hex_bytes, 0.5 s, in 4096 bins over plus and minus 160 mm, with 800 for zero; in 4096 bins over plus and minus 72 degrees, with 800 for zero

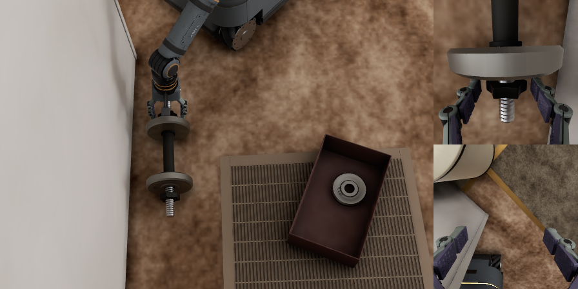R -632 1090 985, 0 100 0, -72 0 69, 106. L -239 1443 765, -9 98 -16, -99 -11 -6, 75. Camera 1508, -6 91 42, 100 6 0

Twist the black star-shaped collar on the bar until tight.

80280080080080080000183C8234A68008008004B2
